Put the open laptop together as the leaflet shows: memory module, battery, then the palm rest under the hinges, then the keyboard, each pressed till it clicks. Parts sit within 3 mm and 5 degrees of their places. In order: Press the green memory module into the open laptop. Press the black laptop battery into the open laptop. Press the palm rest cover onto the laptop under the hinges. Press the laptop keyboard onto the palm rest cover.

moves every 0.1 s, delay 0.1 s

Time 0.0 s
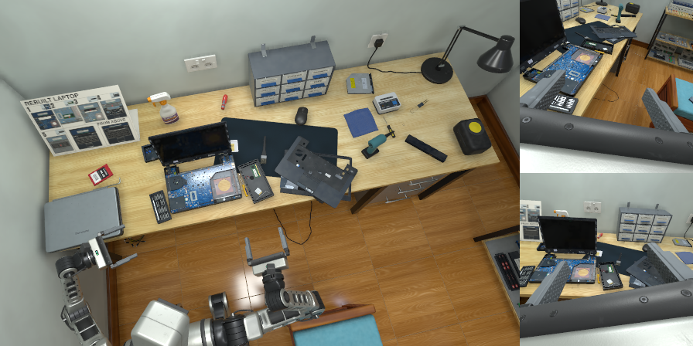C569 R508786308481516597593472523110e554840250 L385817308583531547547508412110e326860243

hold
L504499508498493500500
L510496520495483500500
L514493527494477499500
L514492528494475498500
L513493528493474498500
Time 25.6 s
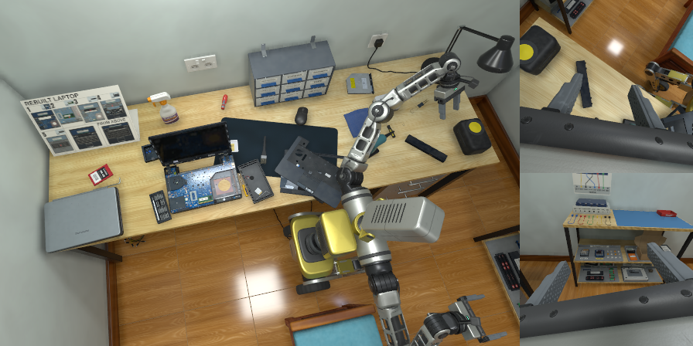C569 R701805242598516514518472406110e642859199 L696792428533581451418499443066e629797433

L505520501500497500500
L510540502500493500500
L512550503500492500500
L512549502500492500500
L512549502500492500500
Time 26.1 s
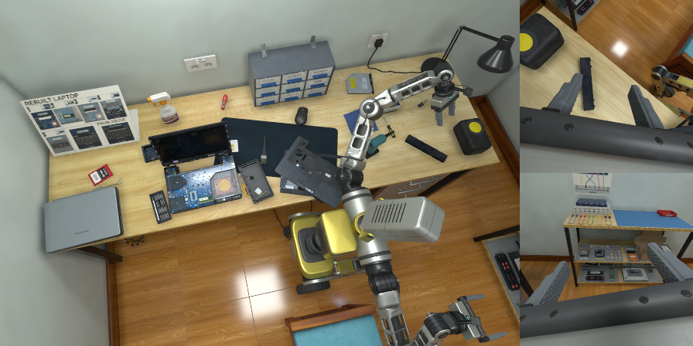C569 R701805242598516514519472406110e642859199 L701811428538581455424500435066e622808443

L512548503500492500500e485522513
L512548502500492500500e487518510
L512548502500492500500
L512548503500492500500
L512548503500492499500
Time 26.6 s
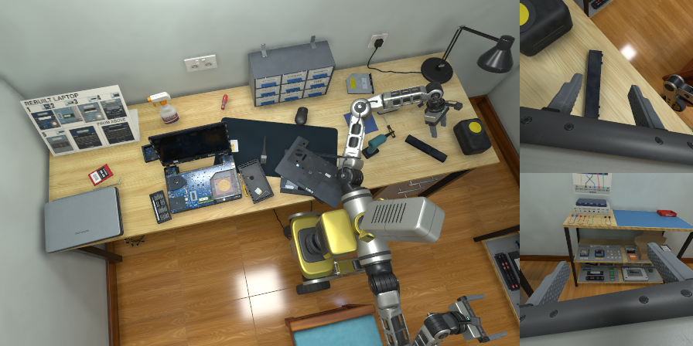C569 R701805242598516514519472406110e642859199 L707835429544581461434500425066e617817448

L511548502500492499500
L510545502500492500500
L507527501
L502509501
hold
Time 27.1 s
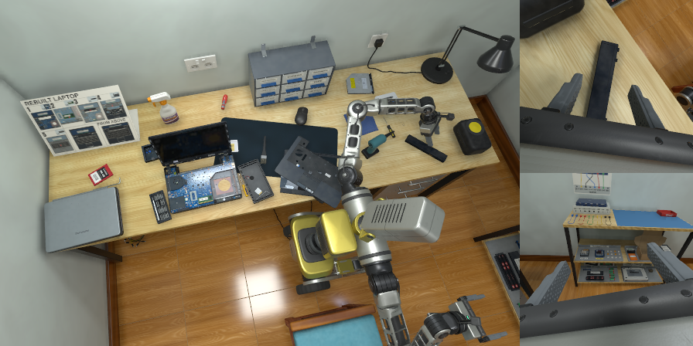C569 R701805242598516514519472406110e642859199 L712855430548581466443500418066e615825450

L500500500
L501502499500500500496
L503512498
L505524497500499500495
L505530497e500505501
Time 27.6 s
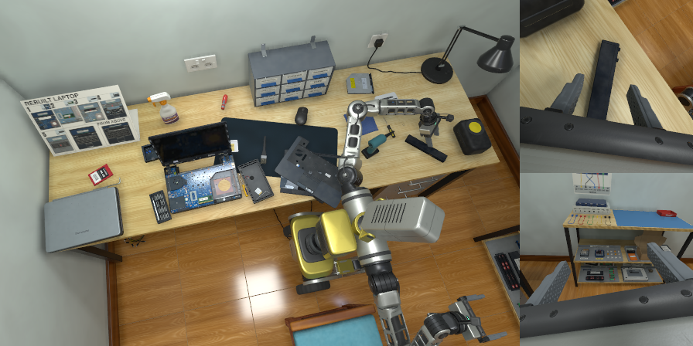C569 R701805242598516514518472406110e642859199 L713858430548581466443500418057e615825450

L505529496e502502500
L504525497
L503521498
L501517500
L500514500
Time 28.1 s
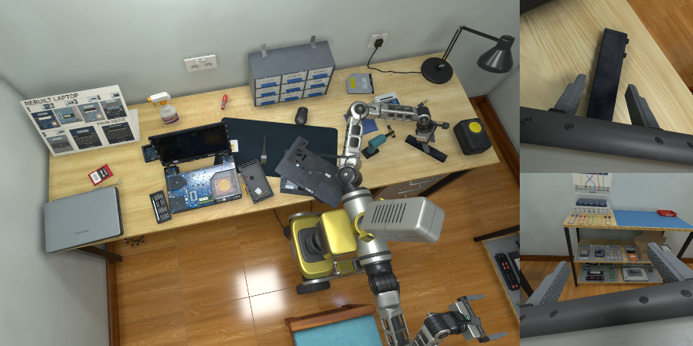C569 R701805242598516514518472406110e642859199 L715872428548581467443500418057e616827451

L500508500
L500503500
hold
L500500500500500500460
L500500500500500500460
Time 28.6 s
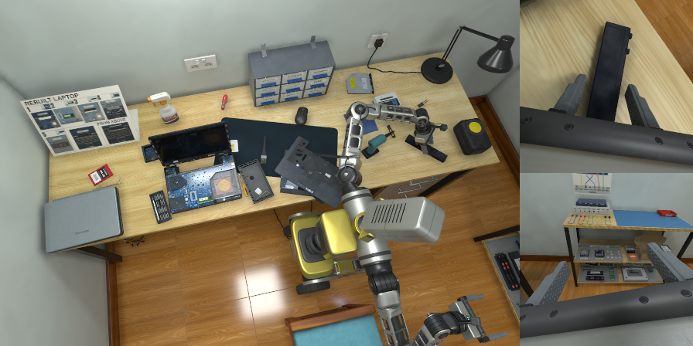C569 R701805242598516514518472406110e642859199 L715875428548581467443500418052e616829451

L500500500500500500461
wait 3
L500485500
L500471500
L499460499
L497458498
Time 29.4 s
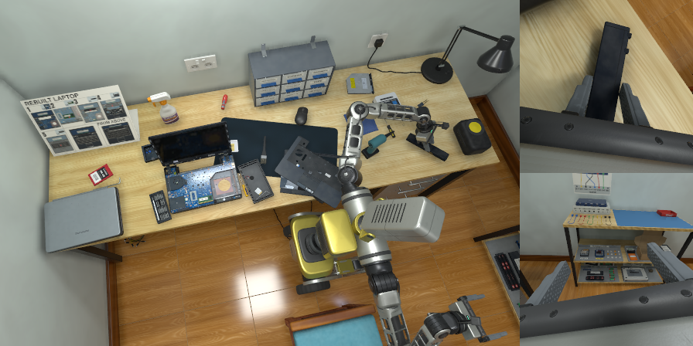C569 R701805242598516514518472406110e642859199 L715869428548581467443500418040e616827451

L496454497
L495452496501501500500
L494451495e502482495
L493450495e502480494
L493450496e504480493
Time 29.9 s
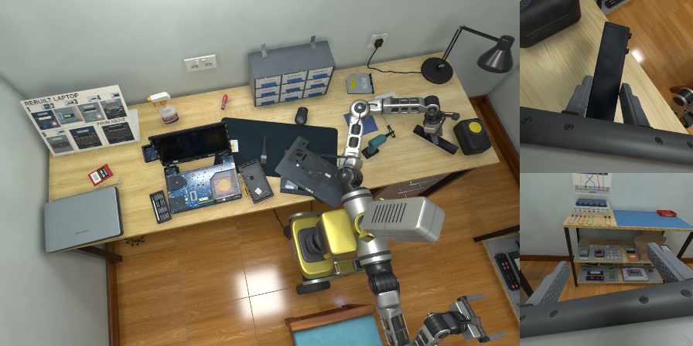C569 R701805242598516514518472406110e642859199 L712843427548581467443501418040e617818448

L493450496e506480492
L494450495501500500500e507479490
L493450495e509477488
L493451495500501501500e509476486
L493451495
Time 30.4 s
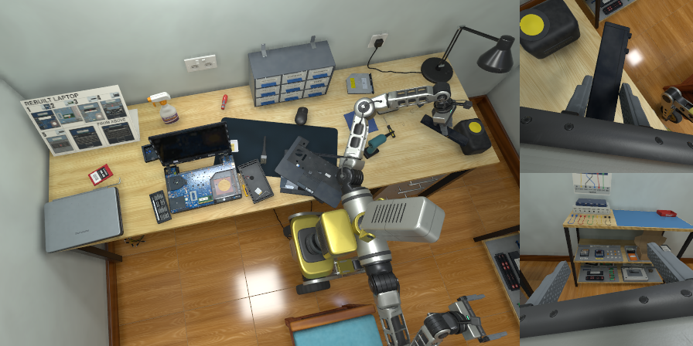C569 R701805242598516514518472406110e642859199 L708816424547582467442501418040e621807442

L494450495
L494454496501500500500
L496471497
hold
hold
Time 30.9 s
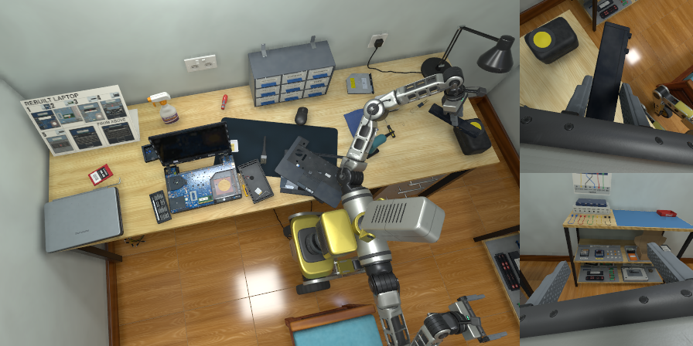C569 R701805242598516514518472406110e642859199 L705796422546583468442501419040e625798435

L500499500
hold
B499500500
B495500500
B488500500
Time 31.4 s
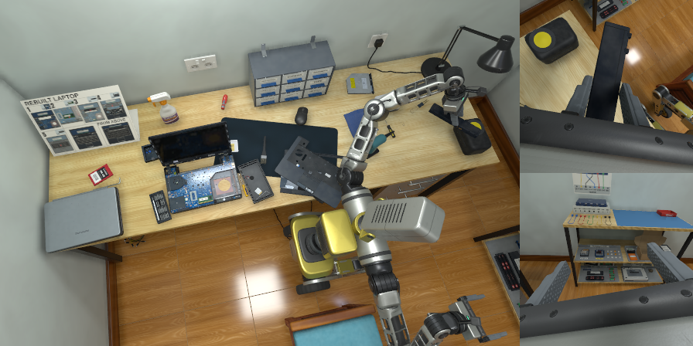C569 R701805242598516514518472406110e642859199 L705796422546582467442501419040e625797435

L499499500 B479500501
B471500501
B463500501
B455500502
B448500502
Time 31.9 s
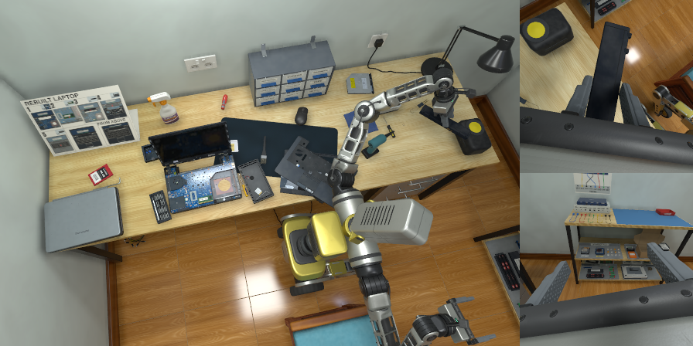C569 R689805240598516515519472406110e630859197 L693796420546582468442501419040e613798433

B443500502
B439500502
B435500502
B431500502
B429500503
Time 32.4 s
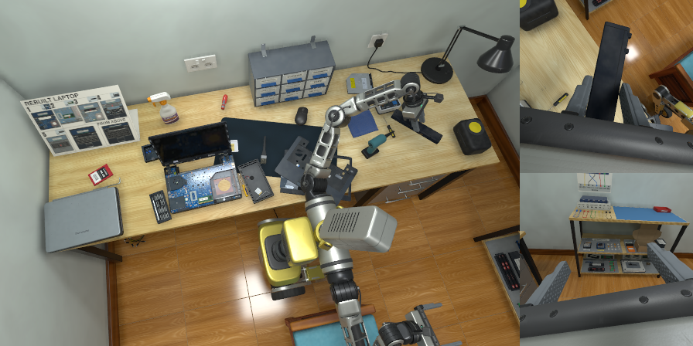C569 R656805234597516515519472406110e593859190 L658796414547582468443501418040e574798426

B428499503
B429499503
B430500502
B433500502
B436500502
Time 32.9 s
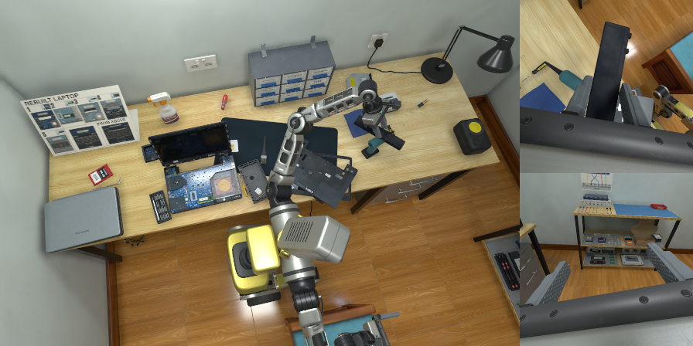C569 R619805227597516516520472406110e557859182 L620796408547582468443501418040e536798418

B440500502
B445500502
B452500502
B459500502
B466500501
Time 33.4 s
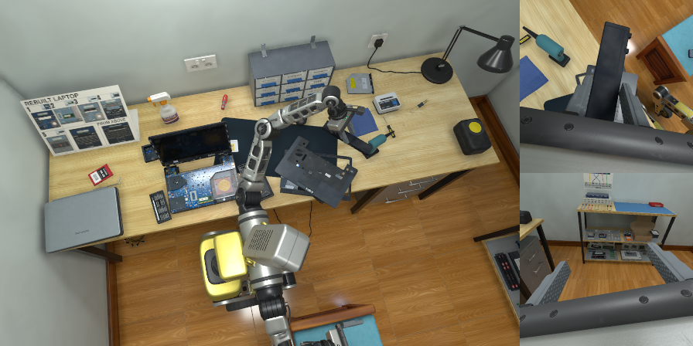C569 R593805222597516517521472406110e535859178 L592796402547582469444501417040e512798413

B474500501
B482500500
B491500500
B497500503
B497500510
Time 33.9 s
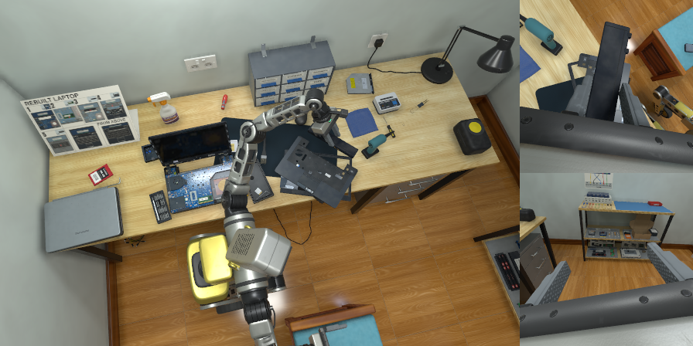C569 R580805220597516517521472406110e523859175 L579796400547582469444501417040e499798411

B494500519
B490500529
R500500501 B486499539
L498499501 B483499548
B480499555
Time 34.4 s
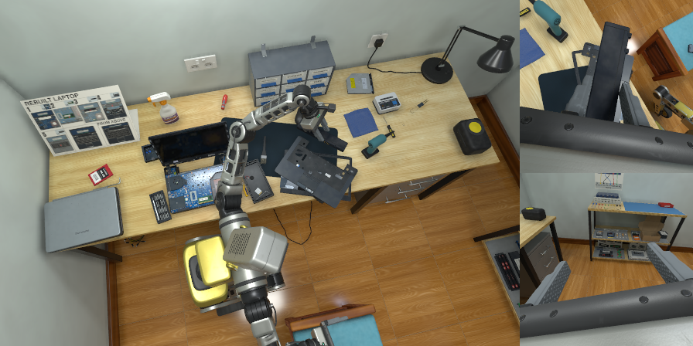C569 R583805228595516525529472408110e529859178 L567796407550582473451501413040e486798411

B478499562
R500500500 B477499568
B475498574
B474498577
B472498580
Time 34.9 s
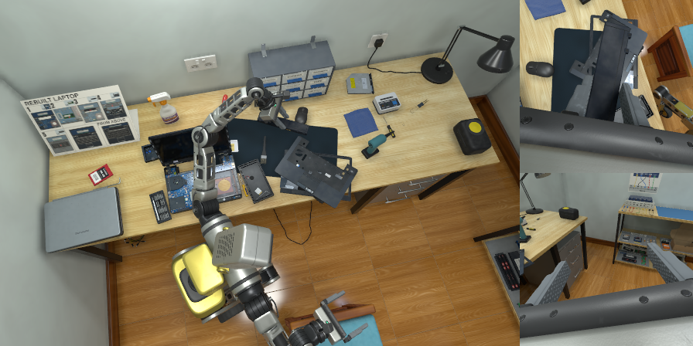C569 R586805251587516547550472418110e544859189 L527796421555582485473501404040e447798405

L499499500 B472498582
B472498582
R500500500 B472498581
B473498579
B474498576
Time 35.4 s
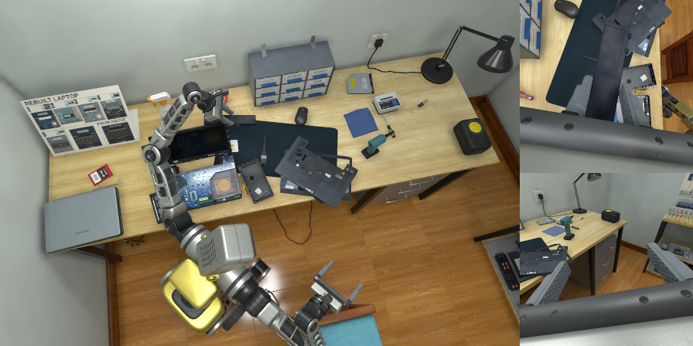C569 R580805279569516571572472437110e559858208 L473796424557582502503501400040e402798386

B476498572
R500500499 B478498567
L501499500 B480499560
B482500552
B485500544
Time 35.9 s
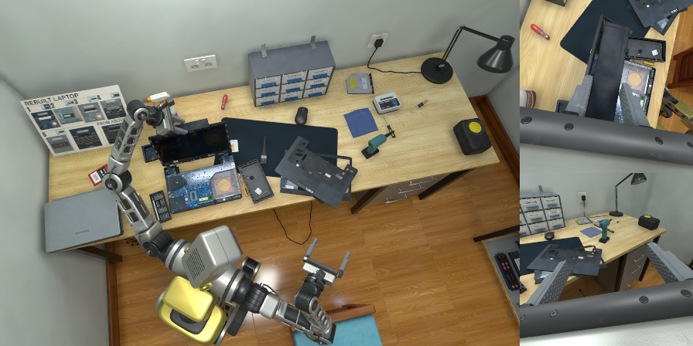C569 R568805303546516587587472459110e568858231 L425796413554582518531501405040e366798354

R500500499 L501499500 B488499535
B491499526
R501500499 B494500516
R501500499 L501499500
hold
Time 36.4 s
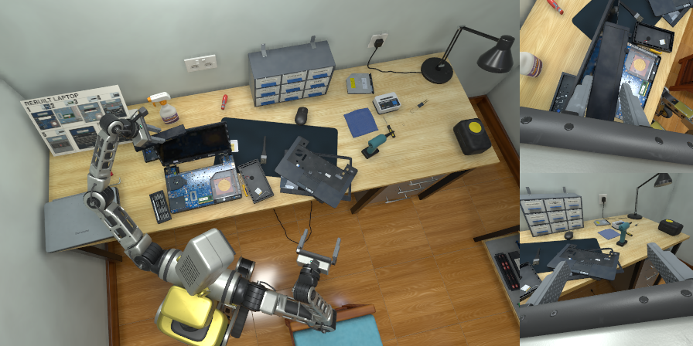C569 R562805310537516591591472468110e569859237 L409796405552582523540501409040e357798343

hold
hold
hold
L506516488502502500500
L512532475504503501500
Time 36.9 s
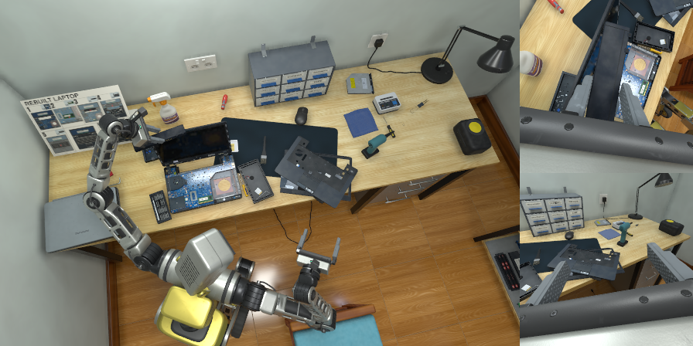C569 R563805310537516591591472468110e569859237 L410796405552582524540501408040e355799342

L514540469505504501500
L515540469505505501500
L517542474505505501500
L519542480505504501500
L522542488505504501500e491514497
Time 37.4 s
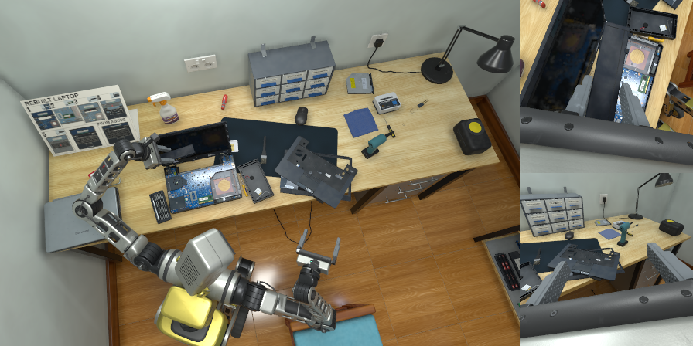C569 R562805310537516591591472468110e569859237 L417816392552581527534510406040e342811338

L524542494505504501500e496509500
L527542502505505501500e502505506
L529543508505505501500
L531543511505504501500
L529541511505504501500
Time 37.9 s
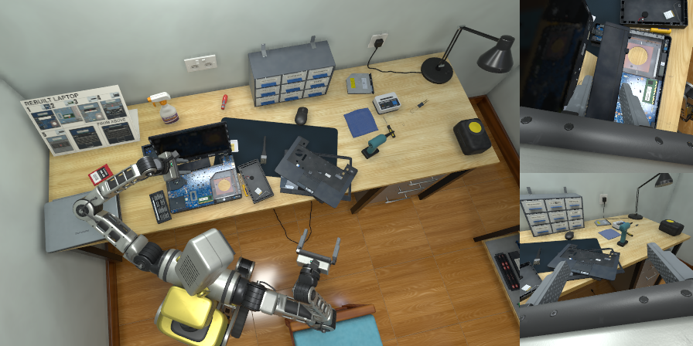C569 R562805310537516591591472468110e569859237 L430839390553579531526519405040e341816340

L519526508
hold
L501499501501500500500
hold
hold
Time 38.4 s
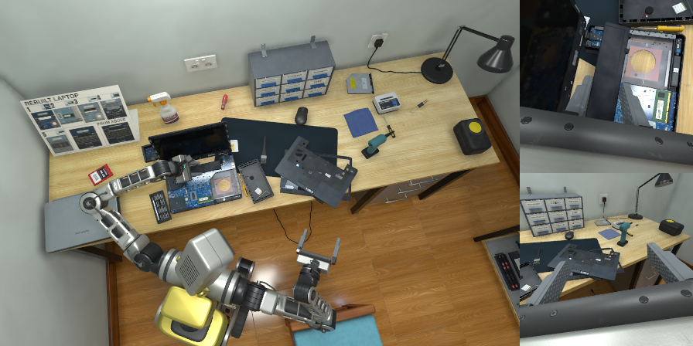C569 R562805310537516591591472468110e569859237 L439851393553578532523524406040e345816345

L496512515507500502500
L493525528513500504500
L492531530513500503500
L494528524510500502500e500507503
L495525517
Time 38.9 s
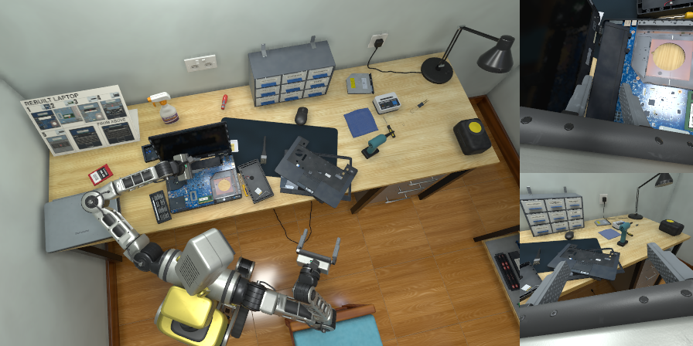C569 R562805310537516591591472468110e569859237 L437859402550575543521537410040e345819346

L497520512
L498516506
L499512502
L500506500
L500502500499500500510
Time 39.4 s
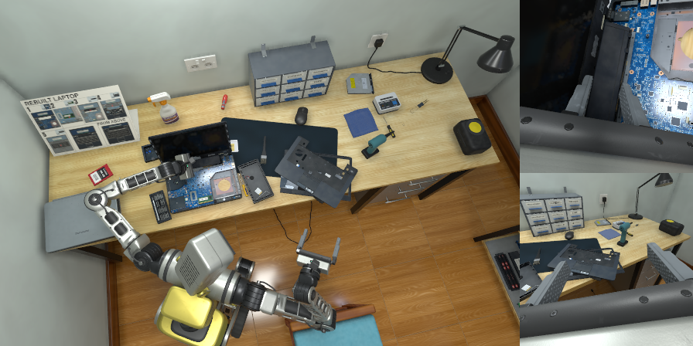C569 R562805310537516591591472468110e569859237 L435870408550574546521541411040e345822347

L500500499499500500505
hold
hold
L500501500500500500492
L500502500498500500500
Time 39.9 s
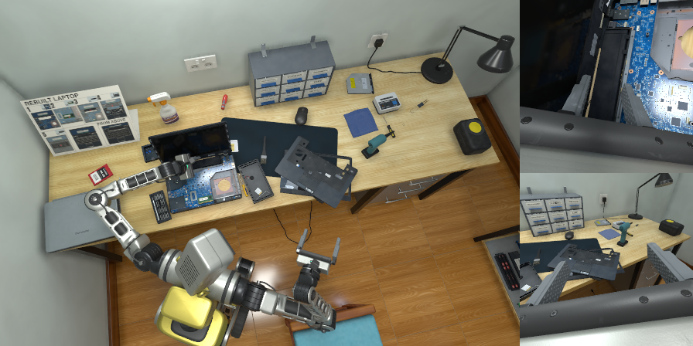C569 R562805310537516591591472468110e569859237 L435871407550574545521541411037e345822348

L500503500496500499492
L500503500494500499500
L500503500494500499500
hold
hold
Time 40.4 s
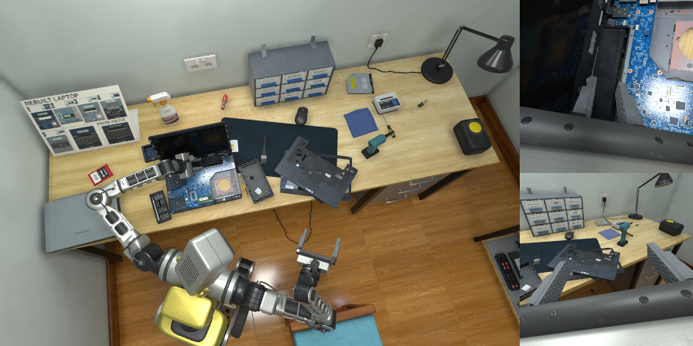C569 R562805310537516591591472468110e569859237 L435872407551577539522533408029e346823348

hold
L500500500500500499496
hold
L500498501500500500495
L500495500
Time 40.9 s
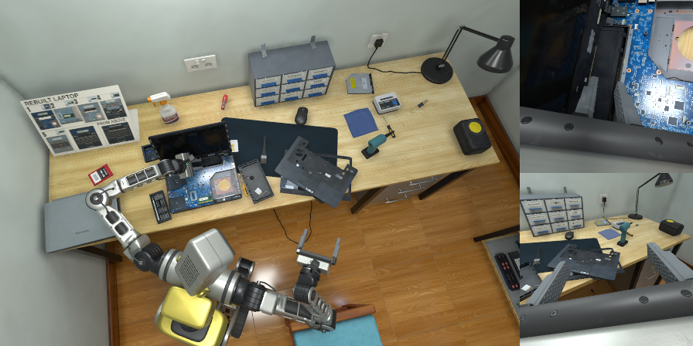C569 R562805310537516591591472468110e569859237 L436872407551577539521532408021e346823348

L500491501501500500493
L498494504
L498499506502500501500
hold
hold
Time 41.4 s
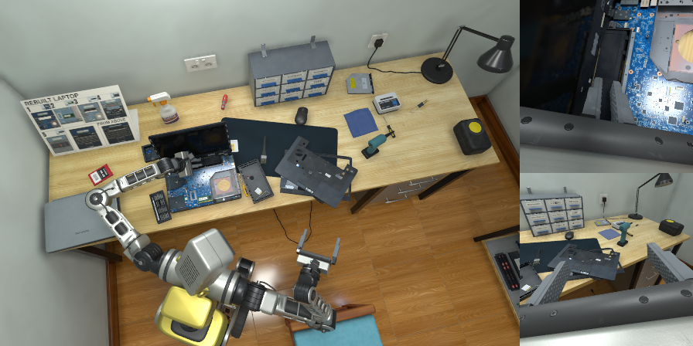C569 R562805310537516591591472468110e569859237 L435870409551576540521534408014e346822348

hold
L500500500500500500487
hold
hold
hold
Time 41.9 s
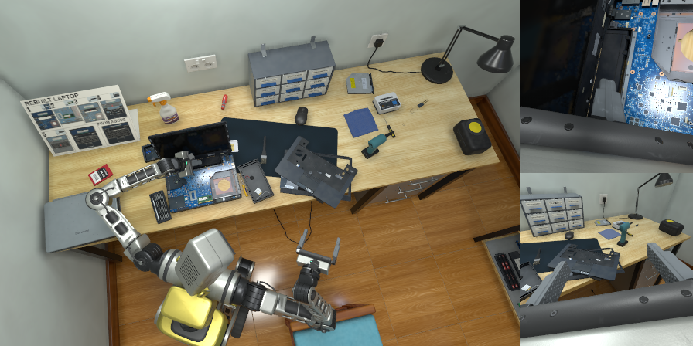C569 R562805310537516591591472468110e569859237 L435870409551576540521535409000e346822348

L500502500
L500506500
L500510500
L500511500
L500510500
hold
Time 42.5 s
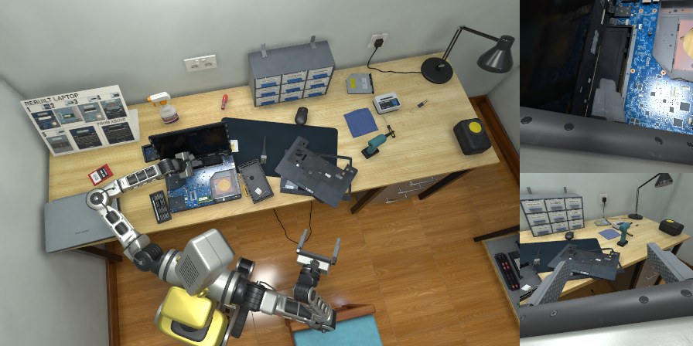C569 R562805310537516591591472468110e569859237 L435872409551575541521535409000e346823349

hold
L499510500
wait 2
L499511500
L499513500
Le503498502
hold
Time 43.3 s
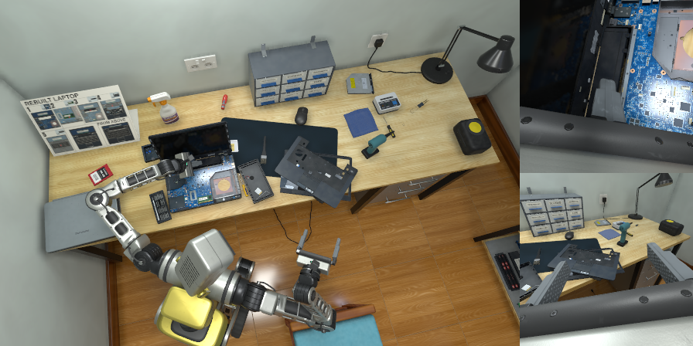C569 R562805310537516591591472468110e569859237 L435872409552575542522536409000e346823348

hold
hold
R500498501 L500510501
R500493501e500492500 L500505501e503494503
R500485502e500484500 L500496501e502485502
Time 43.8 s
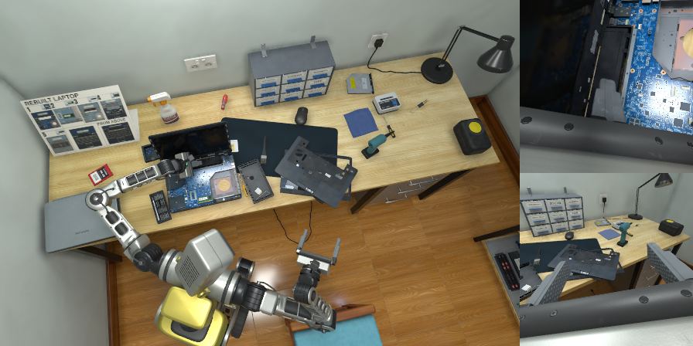C569 R562804310537516591591472468110e569859237 L435872409551575541521535409000e346823348

R500477501e501477500 L500485501e501480501
R500475500e501475499 L500476500e500479500
R500477500e500477499 L500476499e499478499
R500479500e500478500 L500478500e500478500
R500480500e500480501 L500479500e500479500
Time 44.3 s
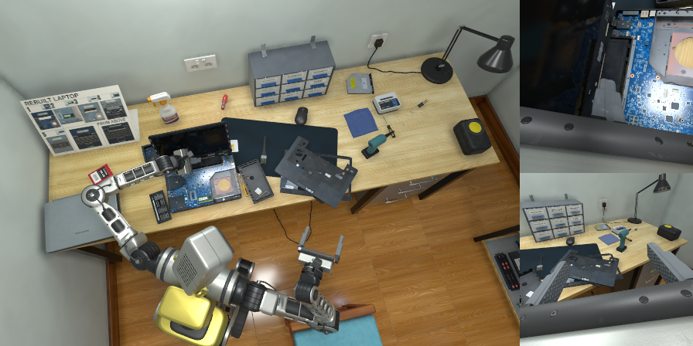C569 R562792310537516591591472468110e570847237 L435863409551576540521535409000e346813349

R500480500e500481500 L500480500e500480500
R500480500e500481500 L500480500e500480500
R500481500e500481500 L500481500e500480500
R500484500e499484501 L500483500e500481500
R500490500e498491501 L500489500e500484501
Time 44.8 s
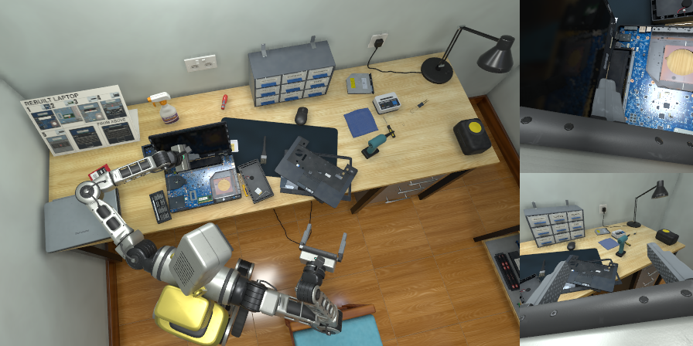C569 R562781310537516591591472468110e570834237 L435851409551576540521535409000e347800349

hold
hold
R500500500
hold
hold
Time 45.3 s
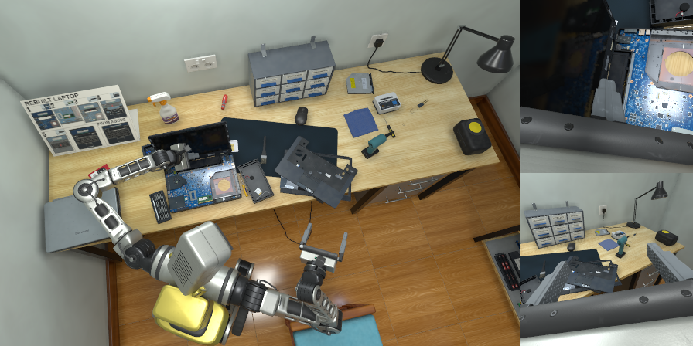C569 R562780310537516591591472468110e569834237 L435850409551576540521535409000e347798349

R507502514502503510493 L499502476492501493515
R513505528504506521485 L498504453483501486530
R515507533504508525500 L501506446479502484500
R515508532504508525493 L507505452481502485500
R514514530504508525500 L507503471488501490500
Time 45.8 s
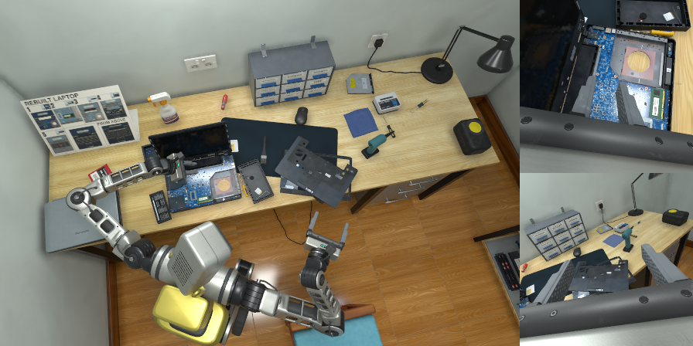C569 R569783323540524589591505458088e570826236 L436852389567572520523505403030e337806341

R512520528505508524492 L503501490495501496500
R511529525504506519500
R510535521503504514493 L500500500
R508542518502504511500
R507548516502504511493e494521496
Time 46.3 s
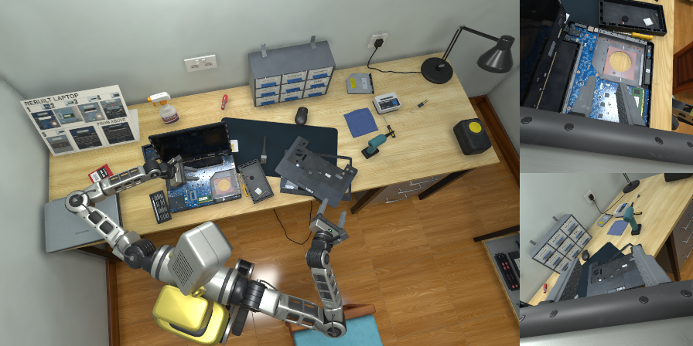C569 R574796334540531586580534451073e570826236 L436853386569570516523500403030e337807341

R506551515502503511500e493525494
R506552514502503510492
R506552514502503510500
R506552513501503510493
R506553513501503511500
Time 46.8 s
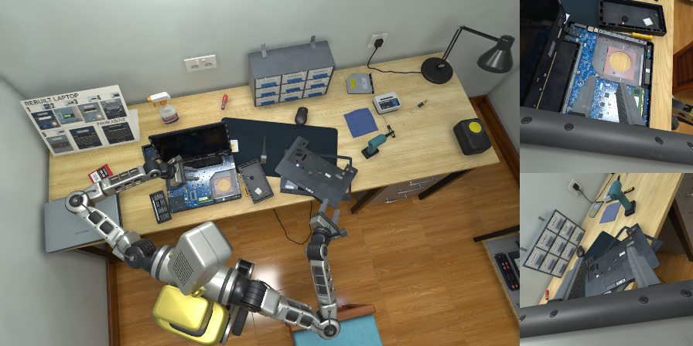C569 R577824342539535585569551448051e567839234 L436853386569570516523500403030e337807340

R505552514502503511492e492518499
R506551514502504511500e492518502
R506552514502504510493e490521505
R506552514502503510500
R505549513501503510500
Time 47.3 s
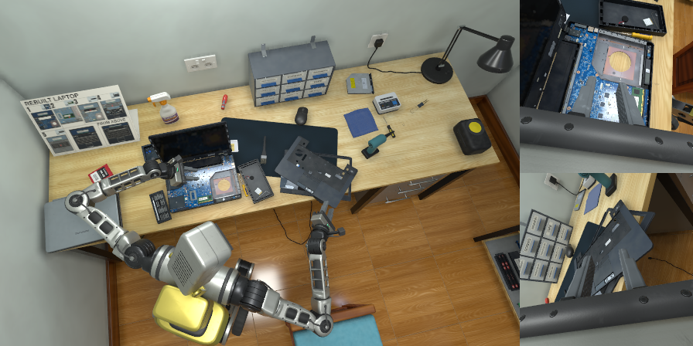C569 R581855351536540584552566446036e560852235 L436853386569570516523500403030e337807340

R503530508501502506500
R500510503
hold
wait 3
R501499500
hold
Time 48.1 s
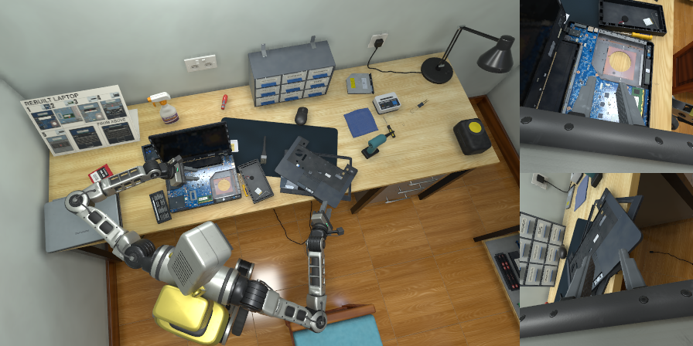C569 R582862353536541584548569446036e558857237 L436853386569570516523500403030e337807340

R501500500500500501500
hold
R500500500500500500500
hold
R500503499505501504500
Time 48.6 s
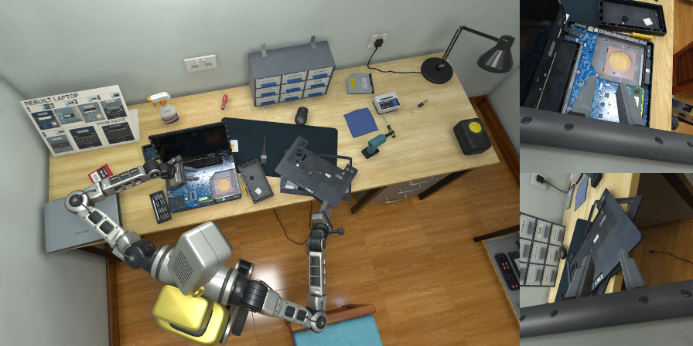C569 R582862353535542584547569446036e558857237 L436853386569570516523500403030e337807340

R501509497513503510500
R502513495519505514497
R502515494521505516500
R502514494522505516500e457535497
R503514494522506515500e456533501
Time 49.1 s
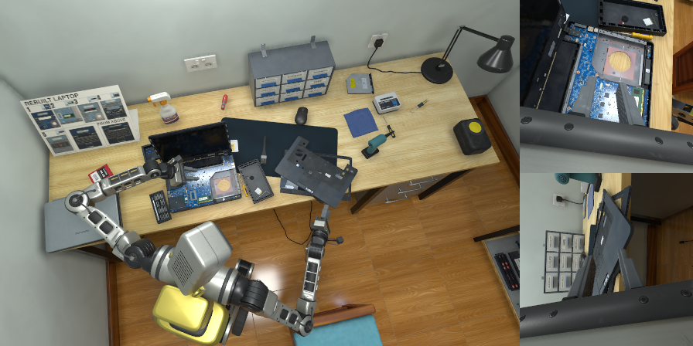C569 R583869350534521592524592470033e542872233 L436853386569570516523500403030e337807340

R503514495521506515500e465524502
R504514496521506516500e476514501
R506513502517504513500e488508505
R508510512510502507500e500504513
R509507520e507502519
